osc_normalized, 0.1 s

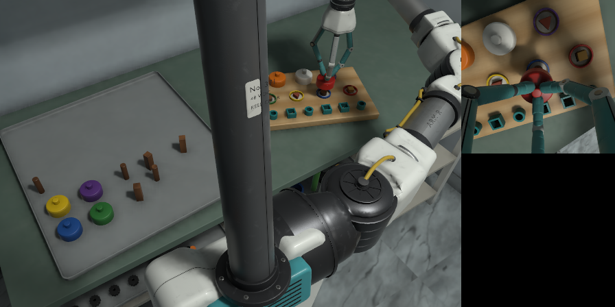R 544 -571 101, 0 1 -100, -94 -34 0, 8, tips 0 -12 199, 8 4 199, -10 6 199. Base. Camera -164 134 836, 59 -33 -74, -49 -87 0

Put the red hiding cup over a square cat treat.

[-0.023, -0.098, -0.034, 0.000, 0.000, 0.000, 1.00, 0.000, 0.000, 0.000, 0.000, 0.000, 0.000, 0.000, 0.000, 0.000, 0.000, 0.000, 0.000]
